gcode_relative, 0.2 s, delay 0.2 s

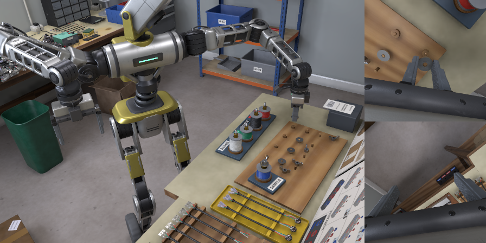R 352 -305 291, 0 0 -100, 0 100 0, 110. L 330 543 71, 0 0 -100, -76 65 0, 27. Base. Camera 1229 -304 868, -77 29 -56, 39 92 -7

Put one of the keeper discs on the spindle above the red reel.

T2 G91 G1 X-37.4 Y-19.8 Z14.9 A0.0 B0.0 C0.0 S0.5
